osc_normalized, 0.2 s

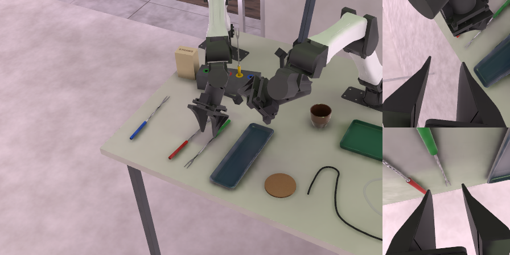R 500 -42 53, 65 3 -76, -2 100 2, 42. L 497 98 255, 25 -79 -56, -33 48 -82, 41. Camera 1424 738 1188, -54 -50 -68, -61 79 -10

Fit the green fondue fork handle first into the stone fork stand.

[0.000, -0.001, -0.007, -0.003, 0.002, -0.002, -0.12, 0.000, 0.000, 0.000, 0.002, 0.000, -0.004, -0.09]
